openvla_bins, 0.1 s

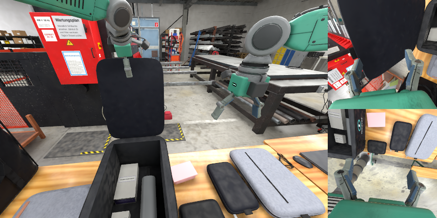R 228 26 372, 0 87 49, 100 -4 6, 116. L -158 -194 513, -12 33 94, 21 93 -30, 98. Base. Camera 1519, 0 -87 -49

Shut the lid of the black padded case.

128 128 128 128 128 128 255 126 118 128 131 133 135 216 128 128 128
